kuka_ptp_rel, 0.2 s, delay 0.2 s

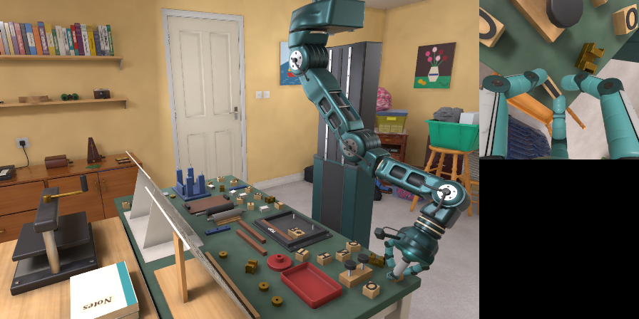R joints -92 36 45 -32 -92 -114, 108 401 31, -8 -44 -90, -93 -30 23, 26, tips 0 -26 152, 10 6 147, -23 13 152. Torso joints 792. Base. Camera 784 806 526, -45 -85 -26, -88 48 -3

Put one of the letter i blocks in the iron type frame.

PTP_REL {A1 0.05, A2 -2.59, A3 9.00, A4 -0.08, A5 -5.20, A6 -3.96}
GRIP(18.0)
SET_thumb({thumb_x 0.0, thumb_y -1.1, thumb_z 1.0})
SET_index({index_x 1.7, index_y 1.0, index_z 0.6})
SET_middle({middle_x -2.1, middle_y 1.0, middle_z 1.0})
